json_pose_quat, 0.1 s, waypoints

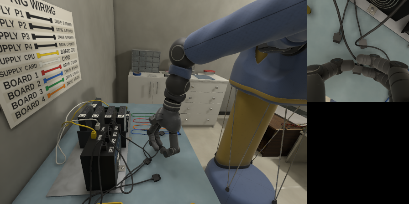R 385 -823 850, 8 -14 -99, -86 -52 0, 8, tips 0 -18 158, 15 6 158, -15 20 160. Base. Camera 786 -902 1231, -91 9 -41, 7 100 7
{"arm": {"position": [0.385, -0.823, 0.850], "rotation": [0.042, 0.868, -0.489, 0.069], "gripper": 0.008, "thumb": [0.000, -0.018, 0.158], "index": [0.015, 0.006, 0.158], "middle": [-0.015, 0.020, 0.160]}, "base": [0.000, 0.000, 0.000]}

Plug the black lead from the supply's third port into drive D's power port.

{"arm": {"position": [0.391, -0.807, 0.878], "rotation": [0.089, 0.849, -0.503, 0.135], "gripper": 0.000, "thumb": [0.000, -0.006, 0.151], "index": [0.015, -0.001, 0.154], "middle": [-0.015, 0.007, 0.154]}, "base": [0.000, 0.000, -0.001]}
